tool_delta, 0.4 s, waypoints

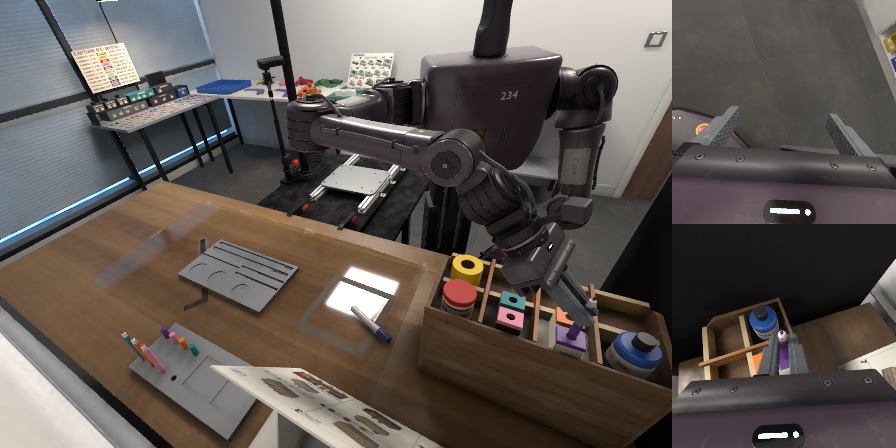R 310 391 272, 55 65 -53, -70 0 -72, 11. L 622 962 834, 68 72 14, 54 -36 -77, 110. Base. Camera 1576, -6 60 80, 100 10 0

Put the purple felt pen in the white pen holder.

R497500503500500500489 L500500500500500500500 B500500500
